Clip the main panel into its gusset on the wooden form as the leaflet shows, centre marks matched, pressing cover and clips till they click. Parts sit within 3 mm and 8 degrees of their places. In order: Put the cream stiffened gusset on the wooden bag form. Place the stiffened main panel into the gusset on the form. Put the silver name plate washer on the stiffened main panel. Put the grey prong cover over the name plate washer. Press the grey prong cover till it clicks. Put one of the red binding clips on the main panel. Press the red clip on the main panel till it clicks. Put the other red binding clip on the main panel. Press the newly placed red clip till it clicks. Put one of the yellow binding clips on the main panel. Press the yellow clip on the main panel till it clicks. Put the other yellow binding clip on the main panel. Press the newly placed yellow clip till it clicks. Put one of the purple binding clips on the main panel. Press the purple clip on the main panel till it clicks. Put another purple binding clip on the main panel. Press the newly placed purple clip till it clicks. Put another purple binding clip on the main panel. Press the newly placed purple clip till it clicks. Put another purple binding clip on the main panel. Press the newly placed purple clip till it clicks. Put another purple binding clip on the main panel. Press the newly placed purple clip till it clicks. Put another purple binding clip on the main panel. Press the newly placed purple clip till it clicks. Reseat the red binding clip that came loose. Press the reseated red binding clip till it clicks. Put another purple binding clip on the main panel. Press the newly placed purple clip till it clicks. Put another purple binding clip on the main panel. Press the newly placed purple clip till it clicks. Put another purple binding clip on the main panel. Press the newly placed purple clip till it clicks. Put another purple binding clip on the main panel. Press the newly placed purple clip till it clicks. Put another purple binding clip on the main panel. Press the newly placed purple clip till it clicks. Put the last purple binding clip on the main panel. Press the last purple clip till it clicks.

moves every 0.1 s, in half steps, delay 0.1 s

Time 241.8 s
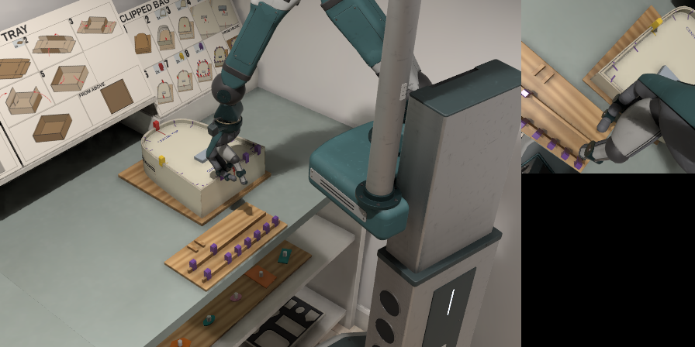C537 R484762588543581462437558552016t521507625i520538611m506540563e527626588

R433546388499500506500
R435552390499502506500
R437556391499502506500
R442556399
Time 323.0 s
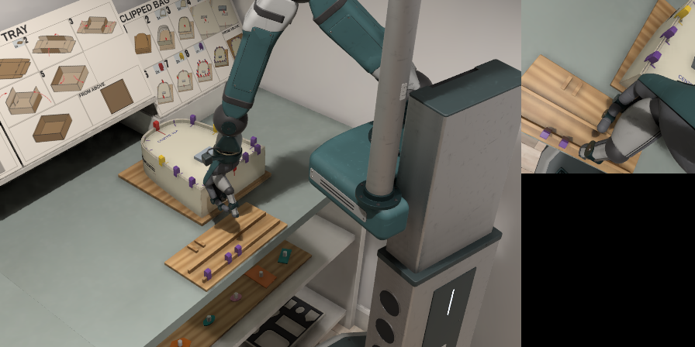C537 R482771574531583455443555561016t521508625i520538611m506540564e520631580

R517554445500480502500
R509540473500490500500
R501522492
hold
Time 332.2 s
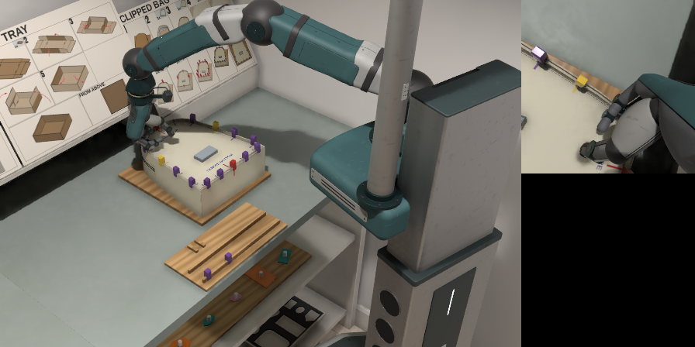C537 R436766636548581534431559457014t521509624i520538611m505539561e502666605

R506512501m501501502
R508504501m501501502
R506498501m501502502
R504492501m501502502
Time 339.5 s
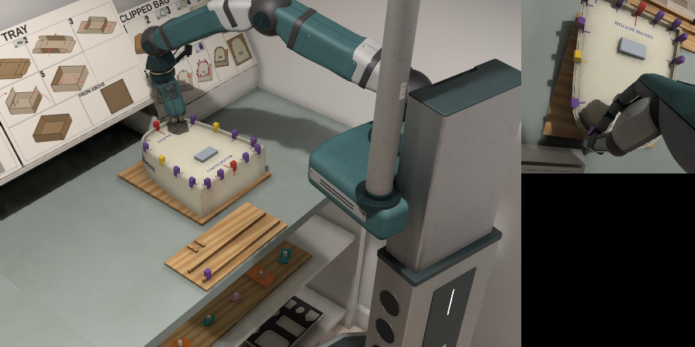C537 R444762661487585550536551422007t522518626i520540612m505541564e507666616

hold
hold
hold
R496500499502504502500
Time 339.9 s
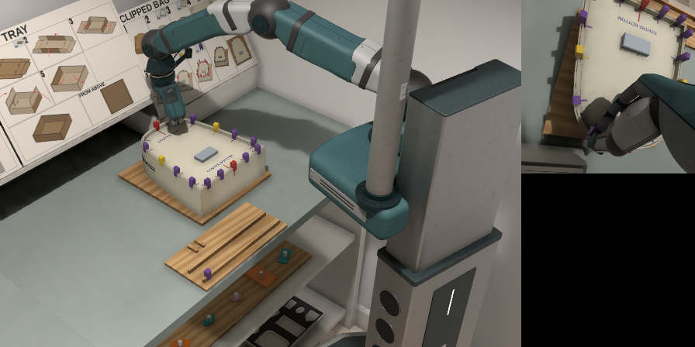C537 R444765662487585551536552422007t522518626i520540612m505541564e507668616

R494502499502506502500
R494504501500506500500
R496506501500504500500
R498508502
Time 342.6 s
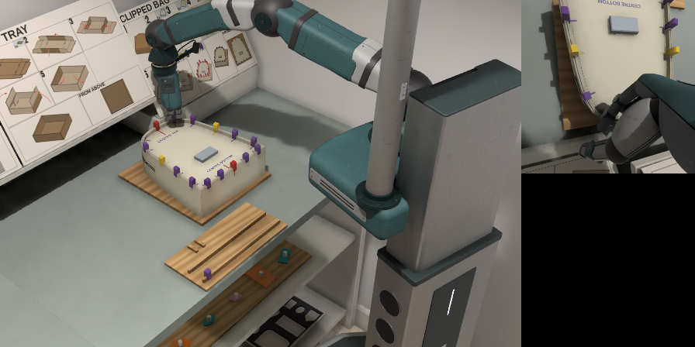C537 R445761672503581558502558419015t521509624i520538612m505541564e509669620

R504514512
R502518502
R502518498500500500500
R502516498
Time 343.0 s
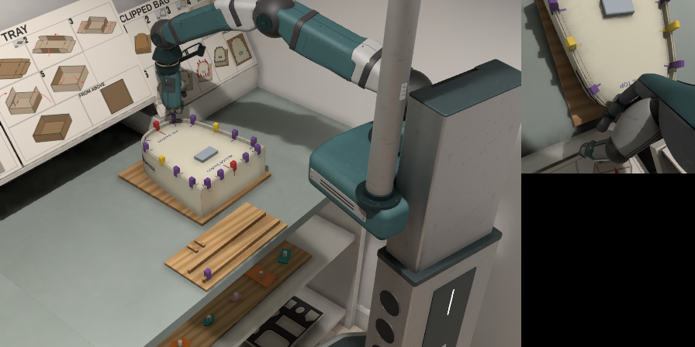C537 R446764675509580560489560421015t521509624i520538612m505541564e509670622

R502514500
R502518500
R500522502m500501503
R500524502m500502505
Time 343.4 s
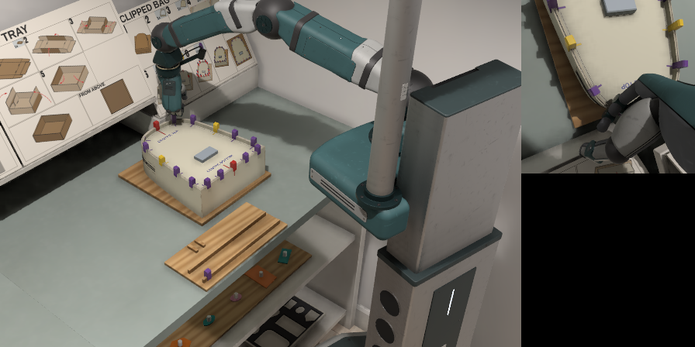C537 R446765675509580560488560421015t521509624i520538612m505539562e509671622

R502524502m500503507
R503524504m500504507
hold
Rm500505506
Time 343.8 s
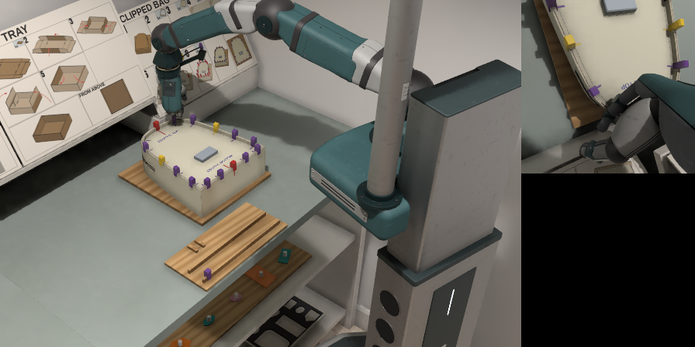C537 R446765675508580560488560421015t521509624i520538612m506539562e509671622

R503522504m500502501
R503510504m500502501
R504494499
R507476479500494500500m499501502
R513466448500488500500m499500503
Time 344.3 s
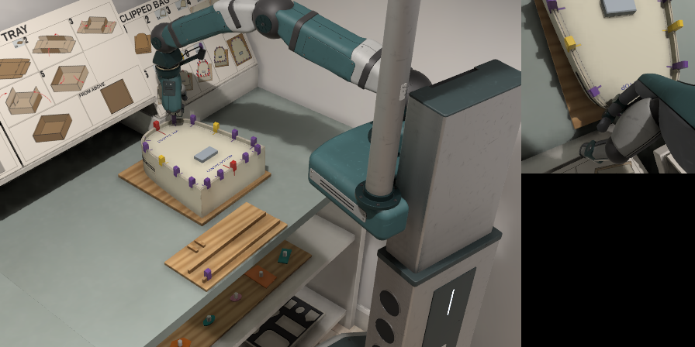C537 R447765675509580559489560421015t521509624i520538612m506540561e509670621

R520472409500482498500
R525488384498478498500m500500501
R527498369497474496500
R531500367497474496500
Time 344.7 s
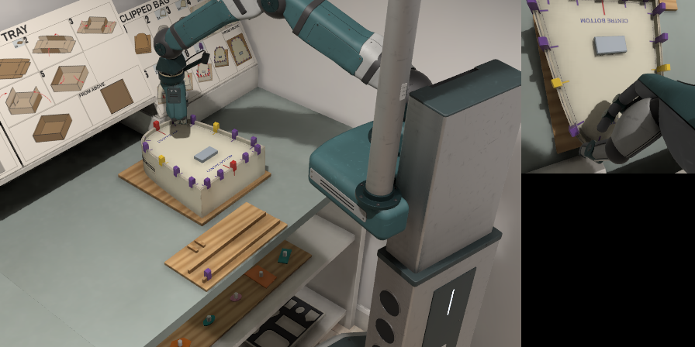C537 R450760655501580560500560420015t521509624i520538612m505540564e511654613

R531500365497474496500
R531500367500474498500
R529500367500474498500
R531500369499474496500
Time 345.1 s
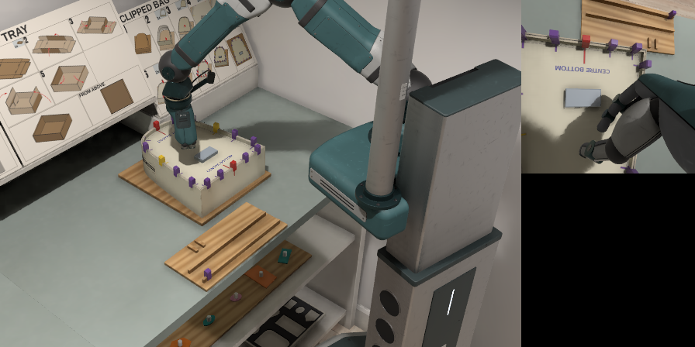C537 R456760627490580559516559421015t521509624i520538612m505540564e514642599

R531500369499472496500
R529500369499472496500
R529504369499472496500
R529508369499474496500
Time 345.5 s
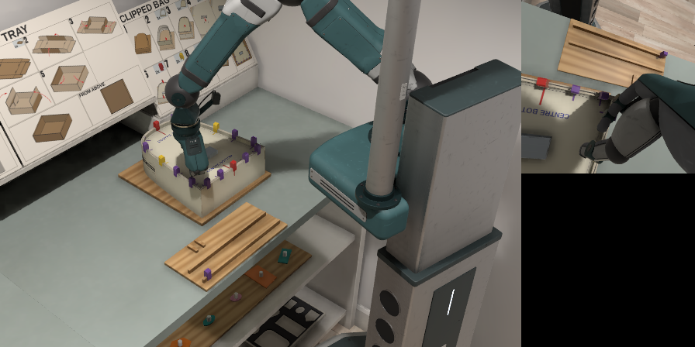C537 R462760599481581555533559426015t521509624i520538612m505540564e516635585

R527516369499474496500
R528526371499472496500
R528538375500472498500
R529546379500472498500
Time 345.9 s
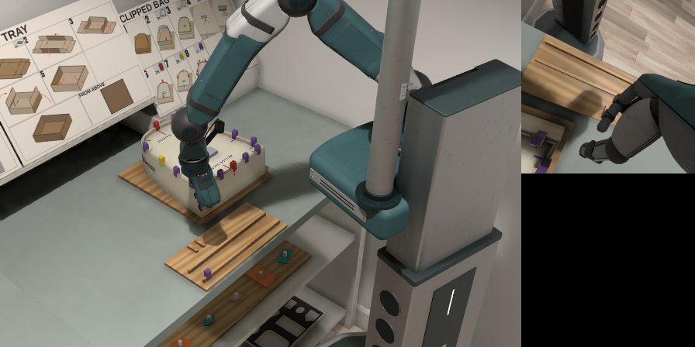C537 R467764571472581551548558434015t521509624i520538612m505540564e517633570

R527554382502472498500
R525558384502472498500
R522556392502474498500
R518552409500478498500
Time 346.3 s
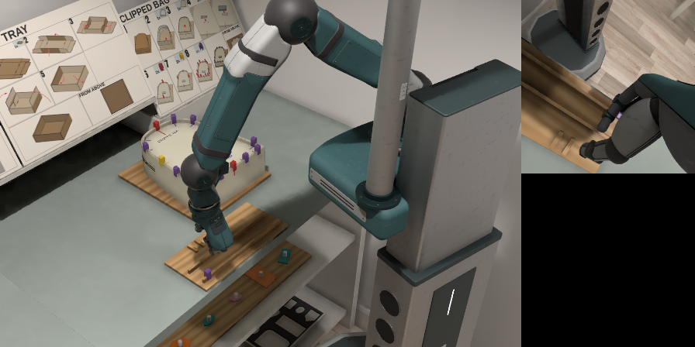C537 R472774549465582546559557444015t521509624i520538612m505540564e515640554

R511544442500486500500
R505536473
R499520492
R500508500500498500500
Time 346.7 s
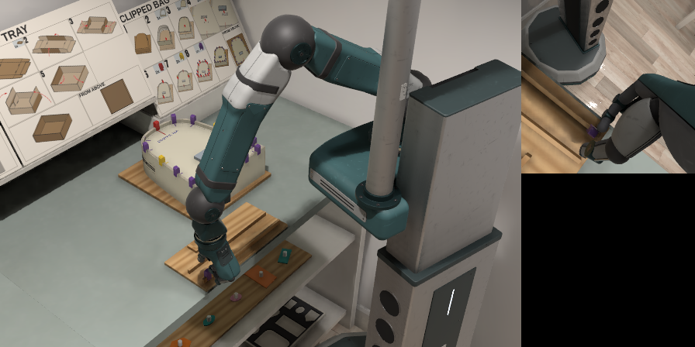C537 R475784535461582542566557450015t521509624i520538612m505540564e513647544

hold
hold
R496510503
R496522503
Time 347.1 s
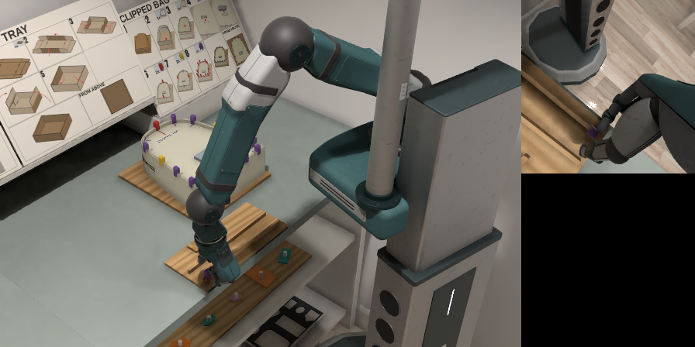C537 R475784535461582542566557451015t521509624i520538612m505540564e513648544

R498528502
R498526500498500502500
R500516500
hold
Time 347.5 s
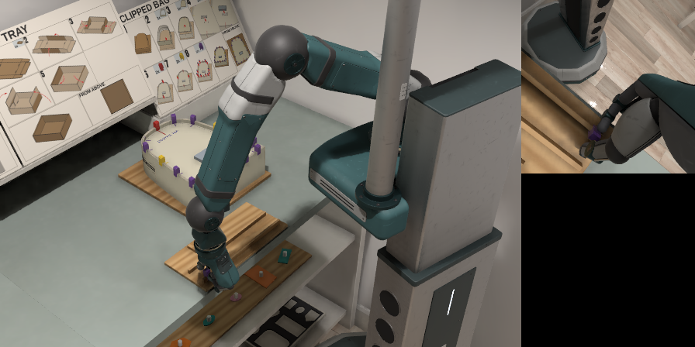C537 R474789535460582542566557451015t521509624i520538612m505540564e511652543

R500500502500500500500i500500501
hold
hold
hold
Rt499507500i500501500
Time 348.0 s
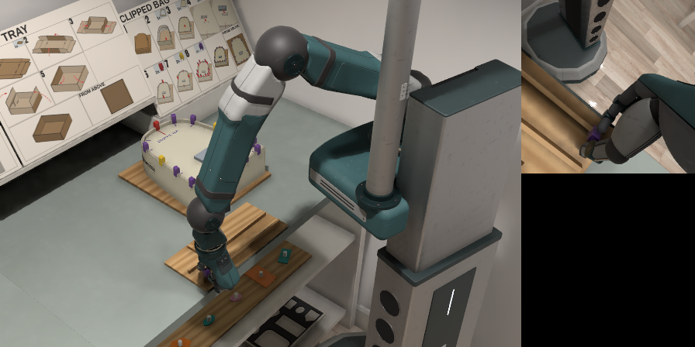C537 R475790535460582542566557451015t521509624i520538612m505540564e510652543

hold
Rt499507500i500502500
Rt499505501i500501500
Ri500499499
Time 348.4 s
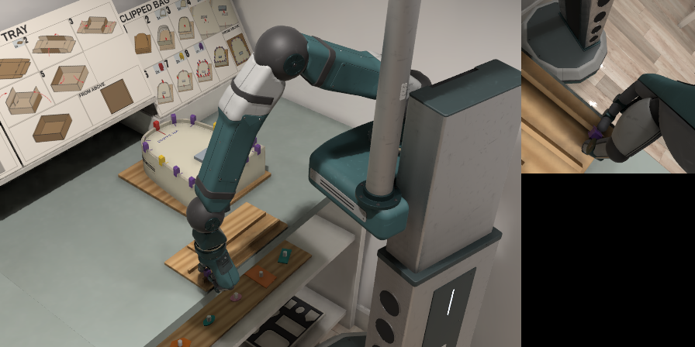C537 R474790535460582542566557451011t520514624i520540612m505540564e510652543

Rt501504501i500497499
hold
Rt502505500
R500502500t502507500i500497499
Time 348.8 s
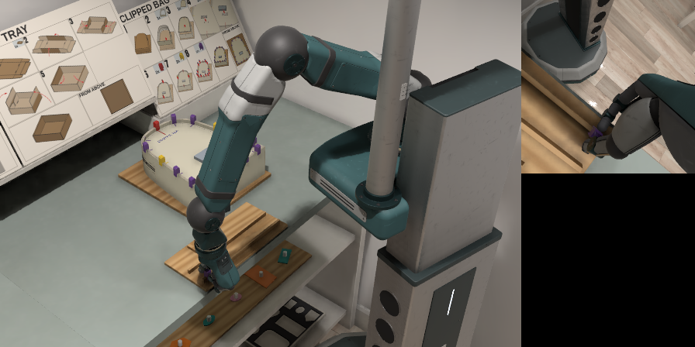C537 R475790535460582542565557451010t520515626i520539613m505540564e510652543

hold
hold
hold
R500492502t499506499i500499498
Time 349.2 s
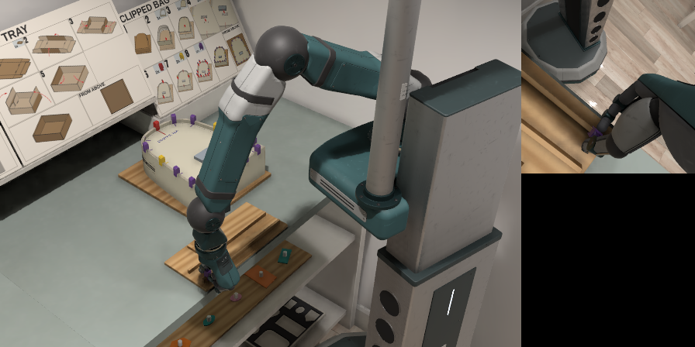C537 R475790535460582542565557451010t521515626i520539613m505540564e510652543

R498482502t500507499
R496468503500504500500t501508499i500498498
R495458505500512500500t502507499i500495497
R484456516502538500500t502507499i500496497
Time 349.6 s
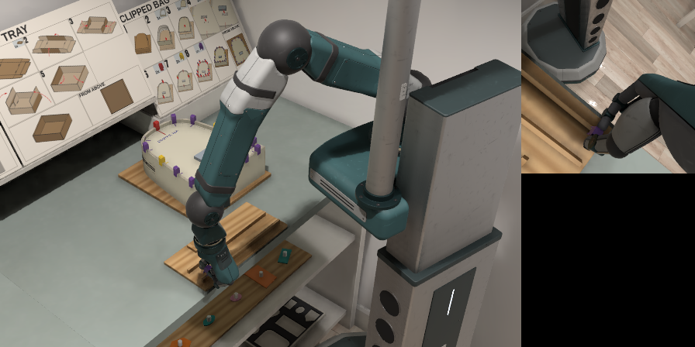C537 R474785536461582543564557449007t521519625i520541613m505540564e512649544

R471460528504564501500t502505499
R461458537506582501500
R457456544506592501500
R456454550506596501500
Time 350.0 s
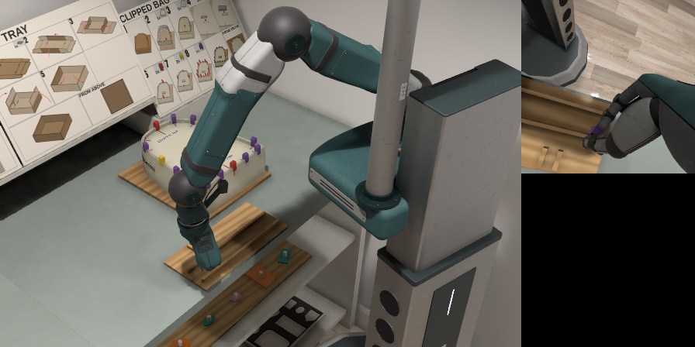C537 R470777541480580557540559430006t522519625i520540613m505540564e512645549

R457454554506596501500
R455454558506594501500
R457456560506594501500
R460458564508596499500
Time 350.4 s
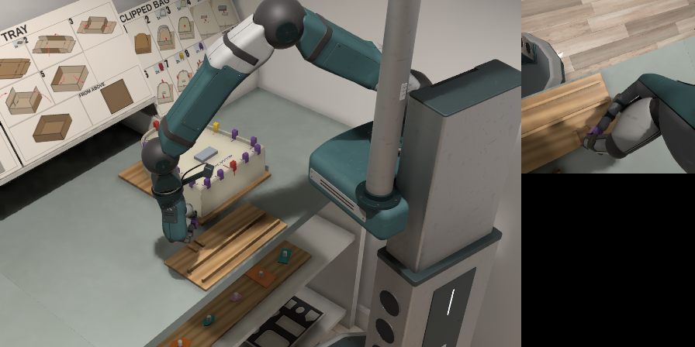C537 R461766554526577559481564425006t522519625i520540613m505540564e510644559

R461462570508596499500
R463468573508594501500
R466472577508594501500
R470476579508594499500
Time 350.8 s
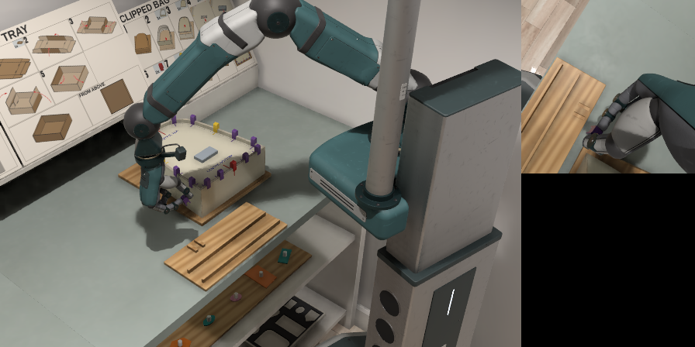C537 R455759568559574533439567458006t522519625i520540612m505540564e508644570

R472478580508594499500
R474482582508594499500
R478486581508594499500
R483492583508594499500
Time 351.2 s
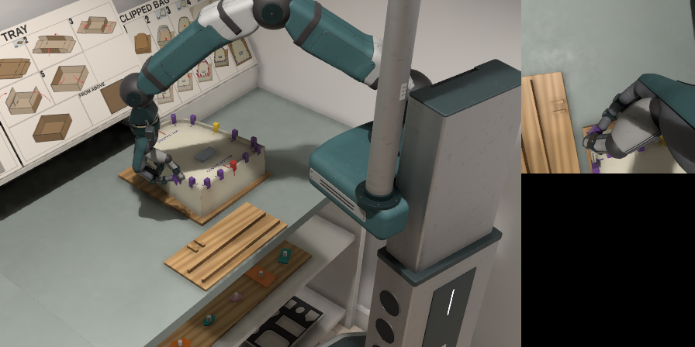C537 R450755582569573497428569503006t522519625i520540612m505540564e507645581

R484494581508594499500
R486496580508596499500
R488498578510596499500
R490500574510594497500
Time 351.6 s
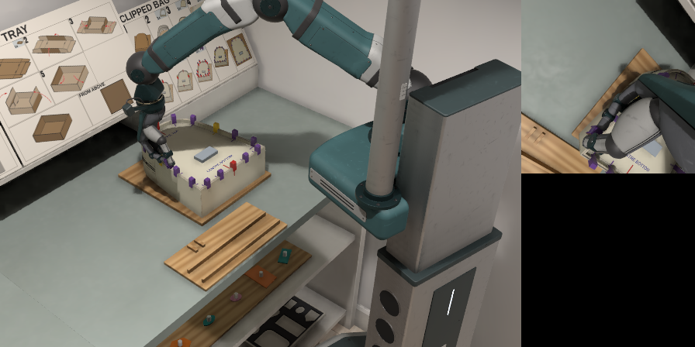C537 R446753600550574454453567557006t522519625i520540612m505540564e508646591

R493500570510594497500
R492502566510594497500
R492504564510594497500
R492506560509594495500
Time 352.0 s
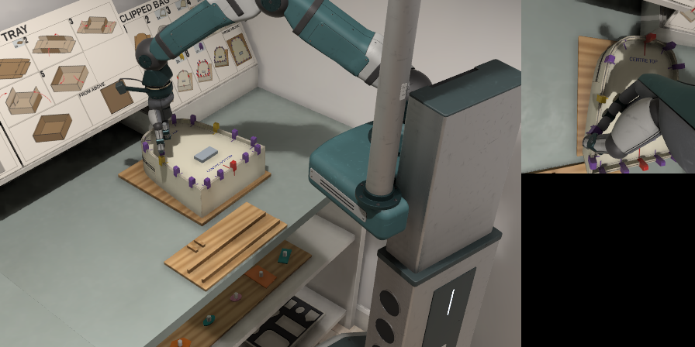C537 R443753612518576437495564576006t522519625i520540612m505540564e510647599

R491508556509594495500
R488510550509594495500
R486510548511596494500
R482512547511596494500
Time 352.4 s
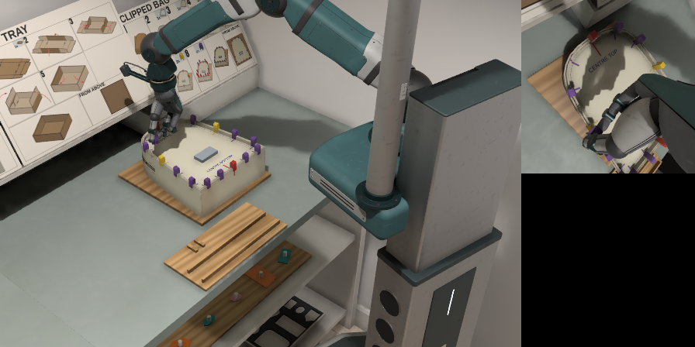C537 R439756626475581447554557562006t522519625i520540612m505540564e510649604

R480514545511594494500
R477516543511594494500
R475516542511594494500
R472518536511588494500
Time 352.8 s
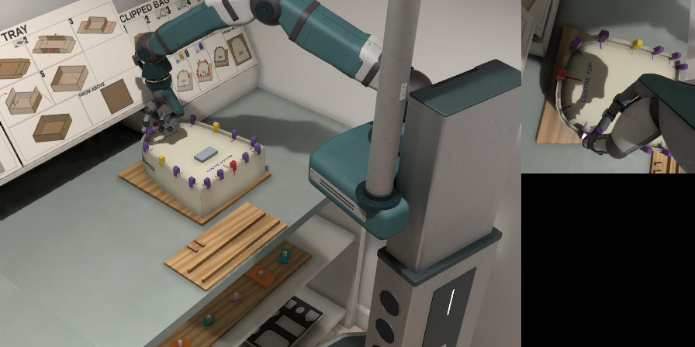C537 R434759637453586480584551517006t522519625i520540613m505540564e508655607

R474518530510576497500
R483524520508548499500
R492526513504522499500
R499518506
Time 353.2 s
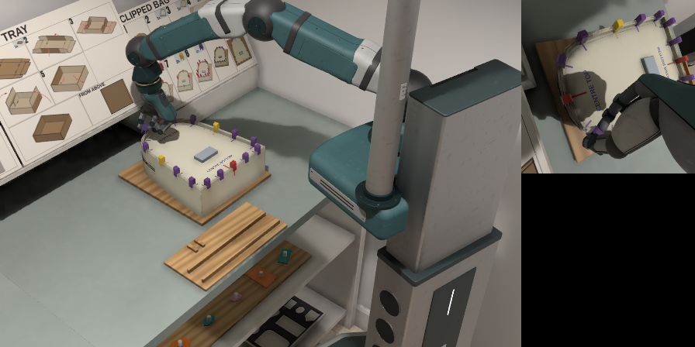C537 R430763644452587507585549481007t522519625i520540613m505540564e504665609

R500506502
hold
R500498500500500500500
hold
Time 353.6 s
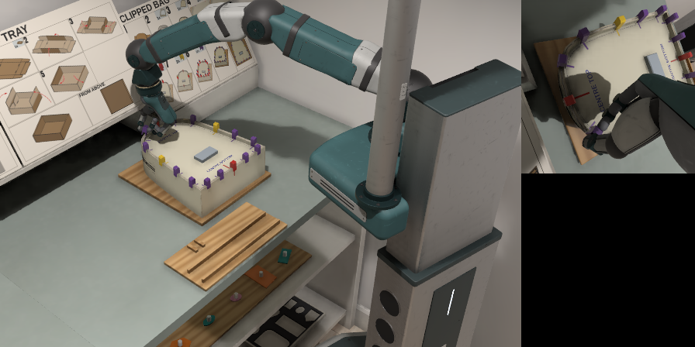C537 R430765644452587508585549480007t522519625i520540613m505540564e503668609

hold
R500502498500498500500
hold
R498506498500498500500
R498510500
